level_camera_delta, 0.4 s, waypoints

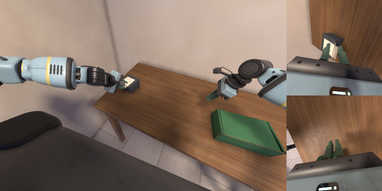R 361 397 339, -25 96 14, 49 0 87, 8. L -119 400 451, 40 71 58, -42 70 -58, 26. Base. Head 20 48. Camera 543, 0 74 67, 100 0 0

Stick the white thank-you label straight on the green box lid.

R501500500500500500501 L501500500 B500537508
